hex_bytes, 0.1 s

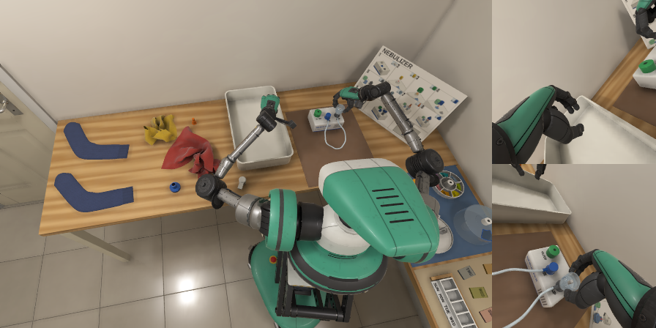R 456 1010 850, -2 100 2, -69 -3 72, 32, tips 15 23 124, 24 70 125, 7 70 125, -10 43 56, -22 42 51. L 130 976 810, 2 90 43, -23 42 -88, 28, tips 16 -25 124, 23 -68 125, 7 -69 126, -10 -40 66, -21 -39 60. Base. Camera 1997, 1 88 48, 100 -1 0

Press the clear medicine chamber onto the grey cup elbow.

800800800800800800D36800800800800800800800800800800800800800800800800800800800800800B46800800800800800800800800800800800800800800800800800800
